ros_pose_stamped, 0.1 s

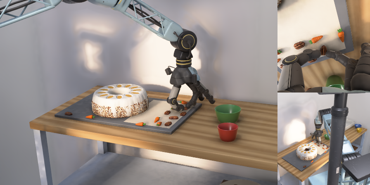R 914 -215 18, 0 0 -100, 100 -7 0, 13, tips 0 -21 158, 30 118 163, 0 16 160, -30 120 161. Base. Camera -303 -1434 669, 60 74 -32, 76 -64 -6
pose: {position: {x: 0.9144, y: -0.2147, z: 0.0185}, orientation: {x: -0.731, y: -0.683, z: -0.001, w: 0.001}}
gripper: {position: 0.0131}
thumb: {thumb_x: 0.0000, thumb_y: -0.0206, thumb_z: 0.1575}
index: {index_x: 0.0303, index_y: 0.1178, index_z: 0.1625}
middle: {middle_x: 0.0000, middle_y: 0.0158, middle_z: 0.1598}
ring: {ring_x: -0.0303, ring_y: 0.1199, ring_z: 0.1610}
base: {forward: 0.0000, left: 0.0000, turn_left: 0.000}

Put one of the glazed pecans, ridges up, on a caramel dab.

pose: {position: {x: 0.9112, y: -0.2117, z: 0.0372}, orientation: {x: -0.731, y: -0.683, z: -0.001, w: 0.001}}
gripper: {position: 0.0000}
thumb: {thumb_x: 0.0000, thumb_y: -0.0176, thumb_z: 0.1571}
index: {index_x: 0.0303, index_y: 0.1120, index_z: 0.1668}
middle: {middle_x: 0.0000, middle_y: 0.0121, middle_z: 0.1592}
ring: {ring_x: -0.0303, ring_y: 0.1130, ring_z: 0.1661}
